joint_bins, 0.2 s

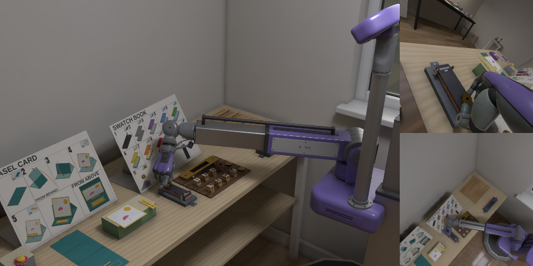R joints -29 93 257 37 -88 -83, 639 456 33, -1 0 -100, -37 93 1, 5, tips 18 30 103, 18 65 105, 7 35 84, -8 31 75, -18 32 68. Torso joints 500. Base. Camera -493 1775 1135, 53 -72 -45, -81 -59 0

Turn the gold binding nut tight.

128 128 114 125 146 150 0 128 128 128 128 128 128 128 127 126 128 127 126 128 128 126 128 128 128 128
